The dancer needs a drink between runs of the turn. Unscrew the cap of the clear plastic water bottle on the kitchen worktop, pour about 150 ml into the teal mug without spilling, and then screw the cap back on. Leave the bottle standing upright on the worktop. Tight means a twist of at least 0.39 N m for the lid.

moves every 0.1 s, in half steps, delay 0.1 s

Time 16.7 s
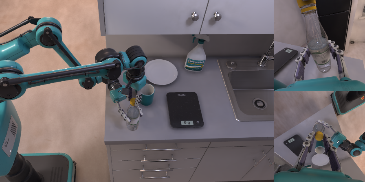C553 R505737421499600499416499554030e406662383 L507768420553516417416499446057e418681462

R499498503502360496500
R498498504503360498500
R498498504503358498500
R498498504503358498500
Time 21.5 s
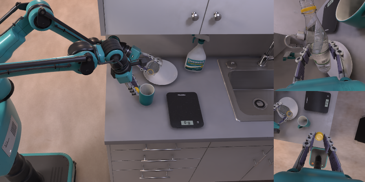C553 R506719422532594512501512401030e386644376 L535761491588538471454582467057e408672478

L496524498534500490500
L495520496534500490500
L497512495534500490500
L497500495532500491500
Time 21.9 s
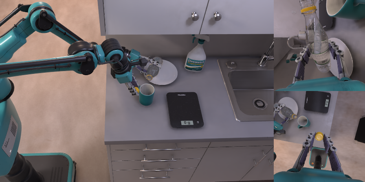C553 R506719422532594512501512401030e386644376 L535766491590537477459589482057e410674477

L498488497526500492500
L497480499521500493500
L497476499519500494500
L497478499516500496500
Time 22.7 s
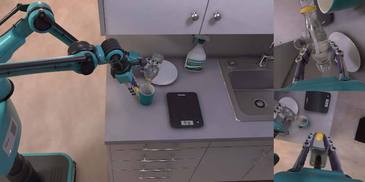C553 R506719422532594512501512401030e386644376 L535763491593535486466594504057e409672474

L498490497
L496490498504500500500
L496490498504500500500
L496490498506500499500
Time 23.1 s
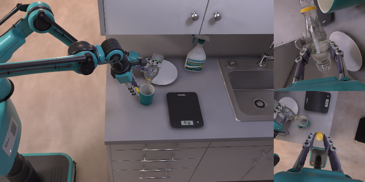C553 R506719422532594512501512401030e386644376 L535763491593534487467594507057e409671474

L498490497
L498490497505500497500
L499490498
L497490499503500498500
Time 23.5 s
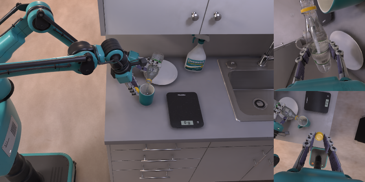C553 R506719422532594512501512401030e386644376 L535762490593534488467594509057e409671474

L497490499503500498500
hold
hold
hold
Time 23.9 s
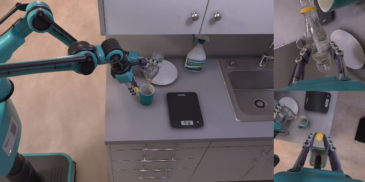C553 R506719422532594512501512401030e386644376 L535761491594533488468594511057e409671473

hold
hold
hold
hold
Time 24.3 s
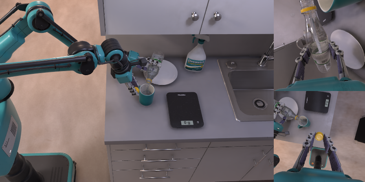C553 R506719422532594512501512401030e386644376 L535761491594533489468594511057e409671473

hold
hold
hold
L496500498497500502500
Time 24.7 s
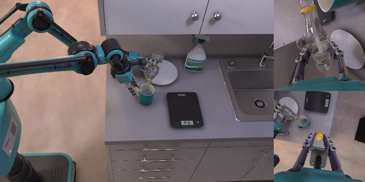C553 R506719422532594512501512401030e386644376 L535761491594533489468594511057e409671473

L496510498487500505500
L497522499474500508500
L499530498466500510500
L499522498463500512500
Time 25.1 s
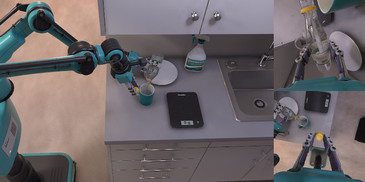C553 R506719422532594512501512401030e386644376 L534763490593534486466594504057e409672474

L499500498461500513500
L497478499461500513500
L496462500461500513500
L497462499466500510500
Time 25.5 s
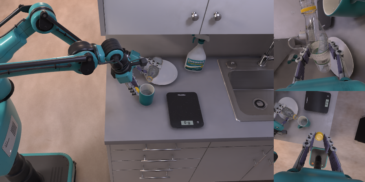C553 R506719422532594512501512401030e386644376 L535766491590537477458589482057e410674477

L497470499474500508500
L499480498486500503500
L499488498494500501500
hold
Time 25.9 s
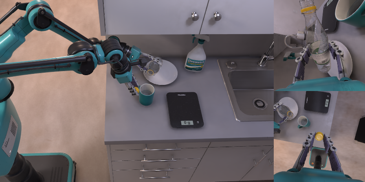C553 R506719422532594512501512401030e386644376 L535761491588538471453582467057e408672478

L496494498
hold
hold
hold
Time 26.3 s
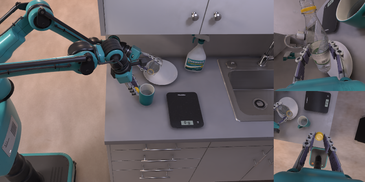C553 R506719422532594512501512401030e386644376 L535760491588538470453582466057e408672478

hold
hold
hold
hold
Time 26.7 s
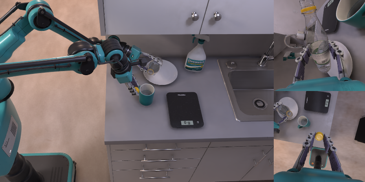C553 R506719422532594512501512401030e386644376 L535760491588538470453582466057e408672478

hold
hold
hold
hold
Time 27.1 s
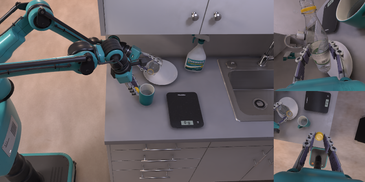C553 R506719422532594512501512401030e386644376 L535760491588538470453582466057e408672478

hold
L485492495496500500500
L469488490490502503500
L440484484479504507500
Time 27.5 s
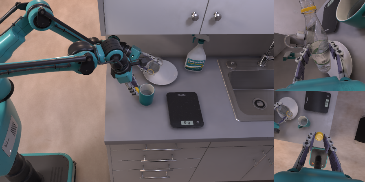C553 R506719422532594512501512401030e386644376 L534760491588538470453581465057e408672478

L416480474469508511500
L393478462456510516500
L380478451448512518500
L378480438441514522500
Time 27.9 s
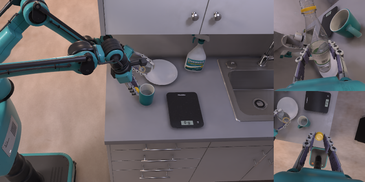C553 R506719422532594512501512401030e386644376 L521758487584537461447571453057e403666480

L387484431438514524500
L403488422437516527500
L418492416440516527500
L438496407444516527500
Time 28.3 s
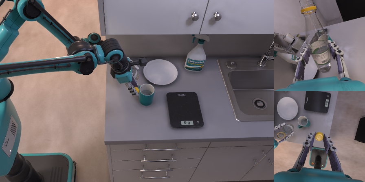C553 R506719422532594512501512401030e386644376 L501756476576530442435541436057e399663482

L455500397448516525500
L478506384459518521500
L496512376470518517500
R498500497500500504500 L518518370483518510500
